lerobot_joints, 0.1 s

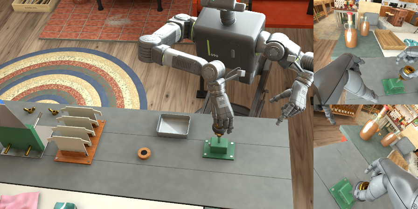R joints 119 3 -89 86 -98 67 -132, 500 156 193, 0 0 -100, 77 64 0, 35, tips 22 11 125, 16 80 126, 6 43 73, -10 41 62, -22 40 56. L joints 22 65 35 137 80 -92 78, 401 317 233, 31 -59 -74, -89 -46 0, 67, tips 15 9 124, 15 -101 125, 6 -44 75, -10 -40 66, -21 -39 60. Torso joints 168. Camera 1373 433 1329, -56 -37 -74, -45 89 -10
{"right_j1.pos": 119.5, "right_j2.pos": 3.4, "right_j3.pos": -88.9, "right_j4.pos": 85.7, "right_j5.pos": -98.0, "right_j6.pos": 66.8, "right_j7.pos": -132.1, "right_grip.pos": 37, "right_thumb_x.pos": 21.9, "right_thumb_y.pos": 11.2, "right_thumb_z.pos": 124.6, "right_index_x.pos": 15.5, "right_index_y.pos": 80.1, "right_index_z.pos": 125.6, "right_middle_x.pos": 6.1, "right_middle_y.pos": 43.2, "right_middle_z.pos": 73.2, "right_ring_x.pos": -9.8, "right_ring_y.pos": 40.9, "right_ring_z.pos": 62.1, "right_little_x.pos": -21.6, "right_little_y.pos": 39.8, "right_little_z.pos": 56.3, "left_j1.pos": 22.3, "left_j2.pos": 64.8, "left_j3.pos": 34.9, "left_j4.pos": 136.8, "left_j5.pos": 80.4, "left_j6.pos": -91.9, "left_j7.pos": 78.5, "left_grip.pos": 69, "left_thumb_x.pos": 15.2, "left_thumb_y.pos": 9.0, "left_thumb_z.pos": 124.0, "left_index_x.pos": 15.4, "left_index_y.pos": -101.1, "left_index_z.pos": 125.2, "left_middle_x.pos": 6.0, "left_middle_y.pos": -43.8, "left_middle_z.pos": 74.6, "left_ring_x.pos": -9.7, "left_ring_y.pos": -40.3, "left_ring_z.pos": 66.3, "left_little_x.pos": -21.4, "left_little_y.pos": -39.2, "left_little_z.pos": 59.8, "t1.pos": 168.2}

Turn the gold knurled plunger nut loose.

{"right_j1.pos": 119.8, "right_j2.pos": 5.5, "right_j3.pos": -89.9, "right_j4.pos": 86.1, "right_j5.pos": -99.0, "right_j6.pos": 68.0, "right_j7.pos": -129.1, "right_grip.pos": 40, "right_thumb_x.pos": 17.4, "right_thumb_y.pos": 8.1, "right_thumb_z.pos": 124.6, "right_index_x.pos": 15.8, "right_index_y.pos": 80.0, "right_index_z.pos": 125.6, "right_middle_x.pos": 6.1, "right_middle_y.pos": 43.3, "right_middle_z.pos": 73.5, "right_ring_x.pos": -9.9, "right_ring_y.pos": 40.9, "right_ring_z.pos": 64.0, "right_little_x.pos": -21.6, "right_little_y.pos": 39.9, "right_little_z.pos": 58.2, "left_j1.pos": 22.2, "left_j2.pos": 64.7, "left_j3.pos": 34.9, "left_j4.pos": 136.6, "left_j5.pos": 80.3, "left_j6.pos": -91.9, "left_j7.pos": 78.2, "left_grip.pos": 70, "left_thumb_x.pos": 15.2, "left_thumb_y.pos": 9.1, "left_thumb_z.pos": 124.3, "left_index_x.pos": 15.4, "left_index_y.pos": -103.3, "left_index_z.pos": 125.1, "left_middle_x.pos": 5.8, "left_middle_y.pos": -43.3, "left_middle_z.pos": 75.1, "left_ring_x.pos": -9.8, "left_ring_y.pos": -40.6, "left_ring_z.pos": 66.4, "left_little_x.pos": -21.3, "left_little_y.pos": -39.6, "left_little_z.pos": 60.7, "t1.pos": 168.2}
